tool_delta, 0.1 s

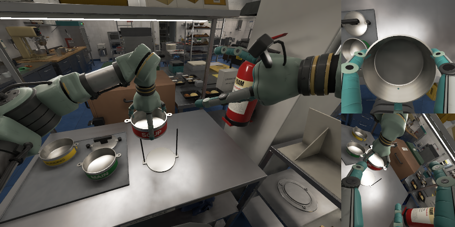R 123 120 314, -59 36 72, 67 -27 69, 142, tips 0 -82 147, 71 41 147, -71 41 147. L -86 309 417, -6 97 23, 72 -11 68, 135, tips 0 80 146, 64 -36 147, -64 -36 147. Base. Camera 570, 0 55 84, 100 0 0

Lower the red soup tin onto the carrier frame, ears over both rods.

R500500500500500500500 L480531513499500501485t500464505i457535498m544534497 B500500500
